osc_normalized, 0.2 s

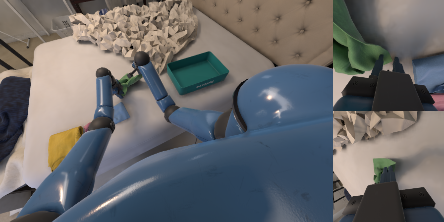R 706 -139 144, 58 1 -82, -69 -53 -49, 2. L 687 45 18, 6 -11 -99, -91 40 -10, 30. Base. Camera 87 -29 691, 42 -22 -88, -45 -89 0

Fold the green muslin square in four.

[0.000, 0.000, 0.000, 0.000, 0.000, 0.000, 1.00, 0.011, -0.004, 0.007, 0.000, 0.000, 0.000, 0.44, 0.000, 0.000, 0.000]
